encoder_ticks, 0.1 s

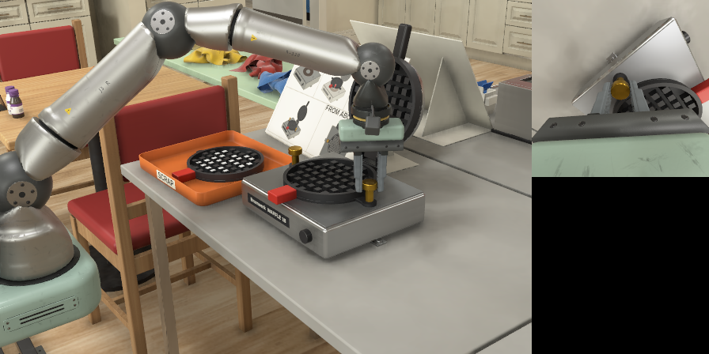R joints 7 47 -42 68 31 75 78, 589 -310 111, 0 0 -100, -82 57 0, 28. Torso joints 368. Camera -157 -1135 607, 49 78 -40, 83 -55 -4
2129,2585,1571,2827,2396,2901,2934,28,368

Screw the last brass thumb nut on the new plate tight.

2129,2585,1572,2827,2396,2901,2934,39,368
